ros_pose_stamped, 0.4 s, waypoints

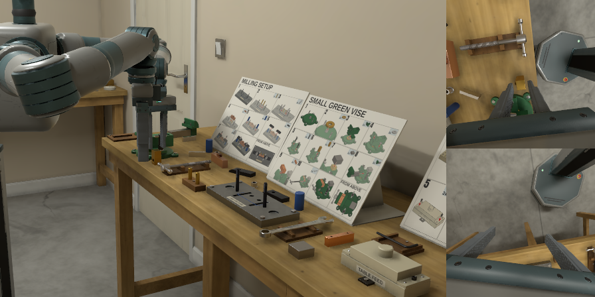R 375 -371 189, 0 0 -100, 0 100 0, 128. L 434 125 70, 0 0 -100, -94 -34 0, 37. Base. Camera 343 -1667 535, 17 95 -26, 98 -17 2
right_pose: {position: {x: 0.3747, y: -0.3706, z: 0.1885}, orientation: {x: 0.000, y: -1.000, z: 0.000, w: 0.001}}
right_gripper: {position: 0.1280}
left_pose: {position: {x: 0.4341, y: 0.1248, z: 0.0701}, orientation: {x: 0.819, y: -0.573, z: 0.000, w: 0.001}}
left_gripper: {position: 0.0369}
base: {forward: 0.0000, left: 0.0000, turn_left: 0.000}

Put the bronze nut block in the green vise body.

right_pose: {position: {x: 0.3752, y: -0.3703, z: 0.1884}, orientation: {x: 0.000, y: -1.000, z: 0.000, w: 0.001}}
left_pose: {position: {x: 0.4341, y: 0.1248, z: 0.0481}, orientation: {x: 0.819, y: -0.573, z: 0.002, w: 0.002}}
base: {forward: 0.0001, left: 0.0003, turn_left: 0.000}
